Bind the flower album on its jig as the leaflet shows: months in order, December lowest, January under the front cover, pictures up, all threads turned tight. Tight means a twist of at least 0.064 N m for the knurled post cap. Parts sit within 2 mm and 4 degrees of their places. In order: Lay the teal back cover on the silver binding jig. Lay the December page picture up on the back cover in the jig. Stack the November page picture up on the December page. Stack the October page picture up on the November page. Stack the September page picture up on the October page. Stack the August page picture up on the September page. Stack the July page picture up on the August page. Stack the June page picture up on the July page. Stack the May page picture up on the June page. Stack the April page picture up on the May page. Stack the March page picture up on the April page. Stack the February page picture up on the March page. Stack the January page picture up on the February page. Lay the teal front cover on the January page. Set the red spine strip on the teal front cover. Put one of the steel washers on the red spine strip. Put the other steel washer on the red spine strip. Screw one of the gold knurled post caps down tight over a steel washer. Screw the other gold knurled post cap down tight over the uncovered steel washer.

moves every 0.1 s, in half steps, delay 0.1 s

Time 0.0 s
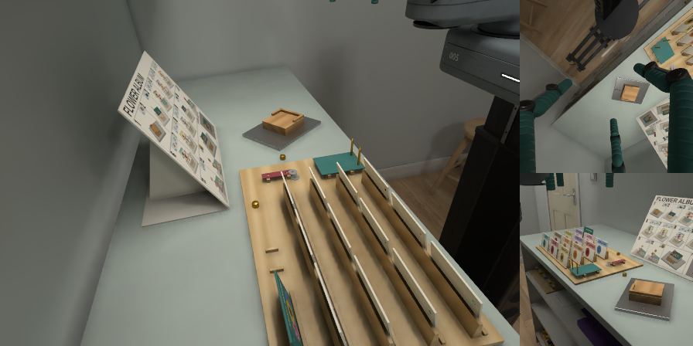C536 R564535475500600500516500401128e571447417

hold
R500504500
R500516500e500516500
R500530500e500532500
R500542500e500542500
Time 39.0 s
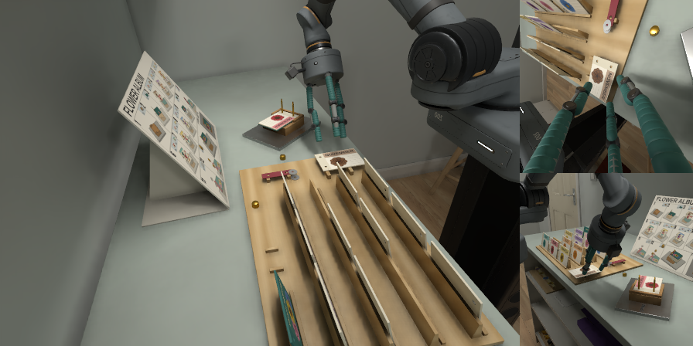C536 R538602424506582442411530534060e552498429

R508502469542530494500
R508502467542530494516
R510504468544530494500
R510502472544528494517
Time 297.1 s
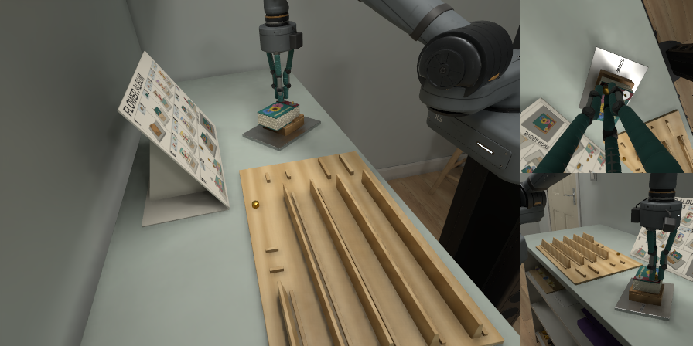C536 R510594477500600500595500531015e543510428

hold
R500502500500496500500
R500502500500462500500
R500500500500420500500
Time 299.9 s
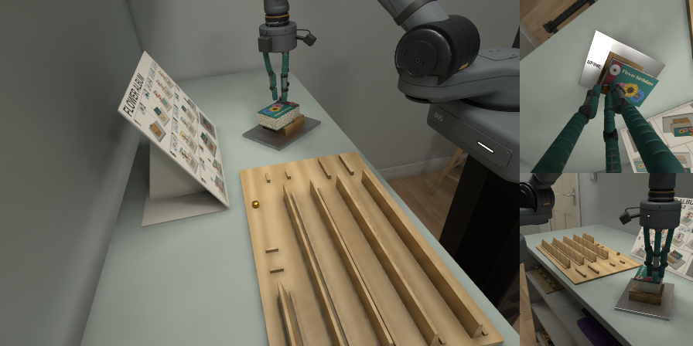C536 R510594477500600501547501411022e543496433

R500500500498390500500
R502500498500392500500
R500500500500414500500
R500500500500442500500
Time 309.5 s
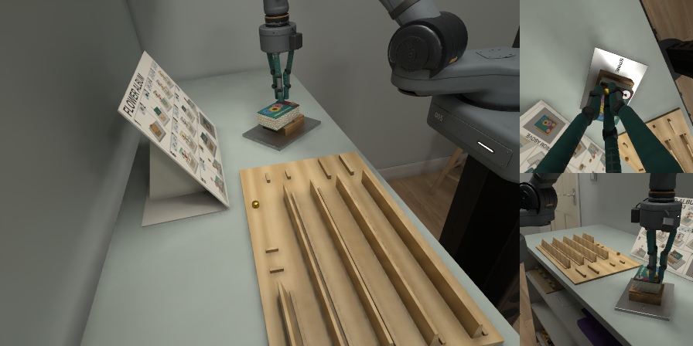C536 R510595477500600500596500528015e543492436

R500500500500546500500
R500500500500588500500
R500500500500606500500
R500500500500610500500
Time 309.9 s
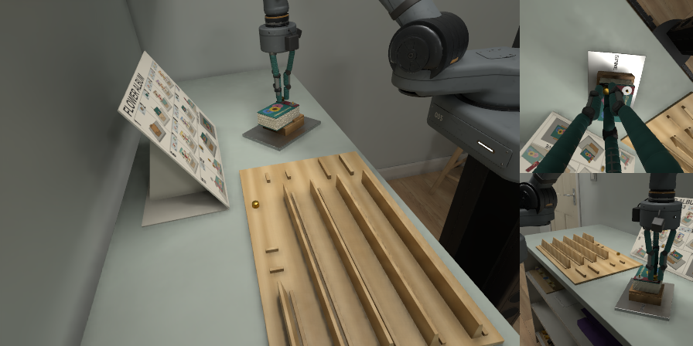C536 R510595477500600500600500494014e543492435

R500500500500610500500
R500500500500610500500
R500500500500610502500
R500500500500610502500
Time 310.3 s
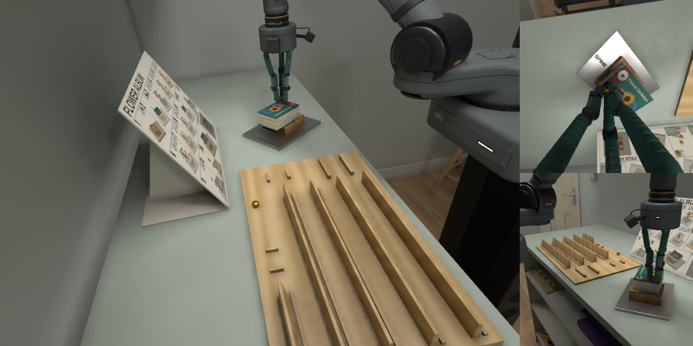C536 R510595477500600500554500416014e543494434

R500500500500610500500
R500500500500610500500
R500500500500610502500
R500500500500610500500
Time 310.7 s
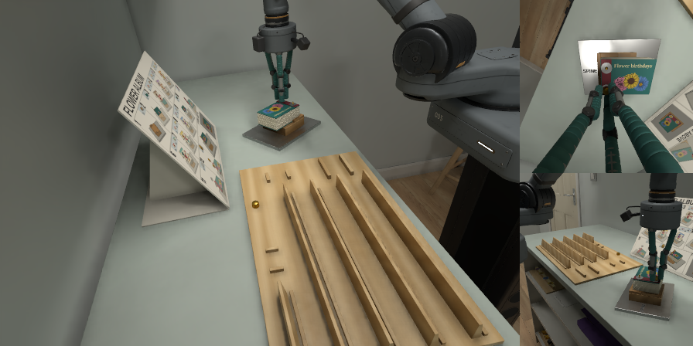C536 R510595477500600500485500401014e542495433

R500500500500610500500
R498500500500610500500
R500500500500610500500e501514492
R500500500500610500500
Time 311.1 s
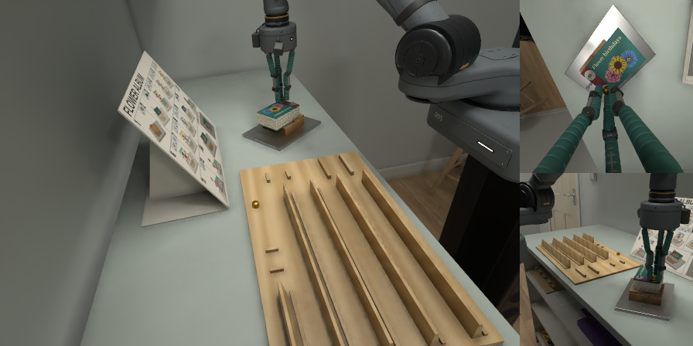C536 R510595477500600500417500445014e542497433

R500500500502610500500
R500500500500610500500
R500500500500610502500
R500500500500610500500
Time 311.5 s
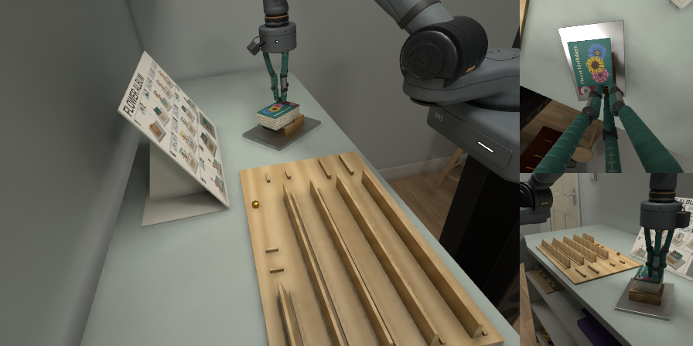C536 R510595477500600500403500525014e542500432

R500500500500610500500
R498500500500610500500
R500500500500610500500
R500500500502610500500
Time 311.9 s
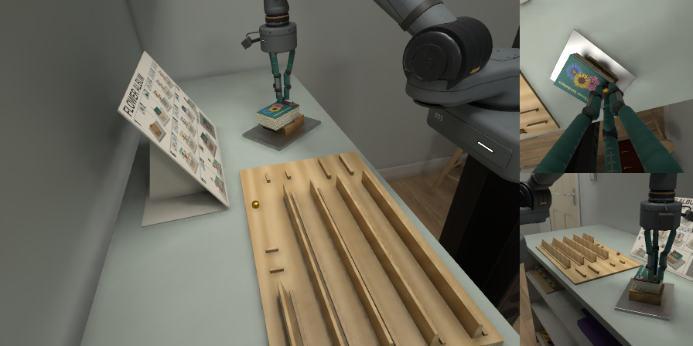C536 R510595477500600500462500593014e543502431

R500500500500610500500e503516492
R500498500500610500500
R498500500500610500500
R498500500500606500500
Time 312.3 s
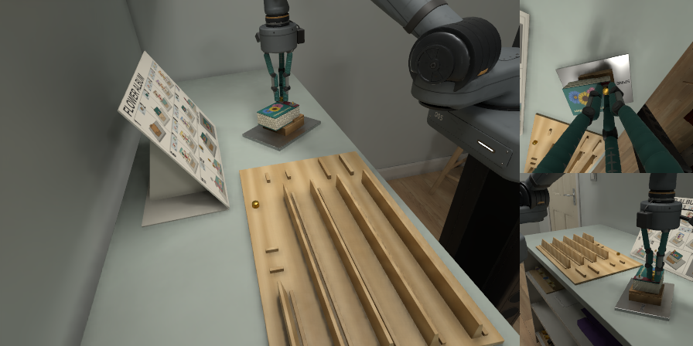C536 R510595477500600500543500590014e543505429

R500500500500588500500
R500498500500568500500
R500498500500558500500
R500500502500550500500e501528496
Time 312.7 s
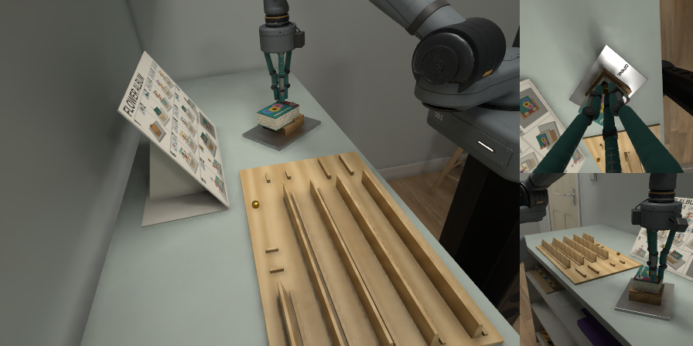C536 R510595477500600500585500553014e543506429

R500500502500530500500
hold
hold
R500498500500500500510
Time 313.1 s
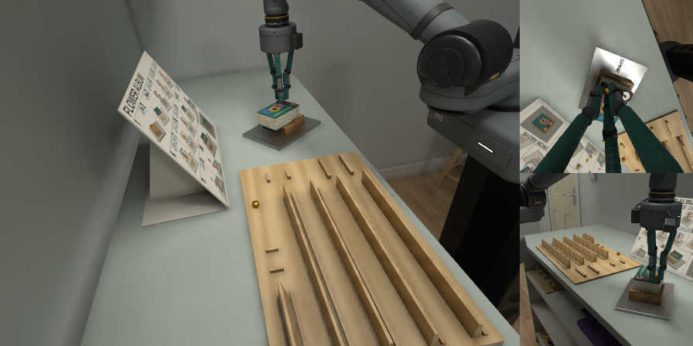C536 R510595477500600500595500531014e543509428

R500498500500500500508
hold
hold
R500502500500492500500
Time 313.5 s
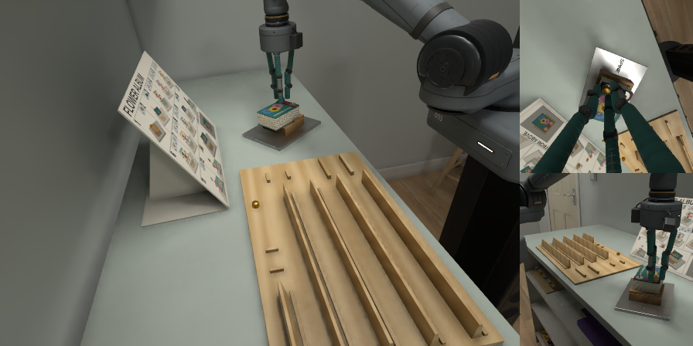C536 R510595477500600500595500531022e543509429

R500502500500458500500
R500500500500424500500e500496500
R500498500500410500500
R500500500500408500500
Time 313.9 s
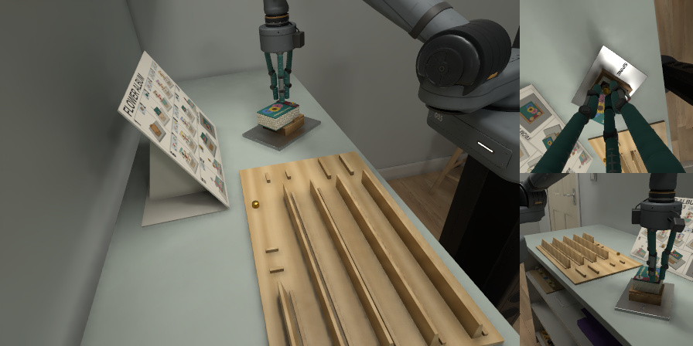C536 R510595477500600500581500558022e543509429

R500500500500408500500
R500500500500418500478
R498500500500450500500
hold
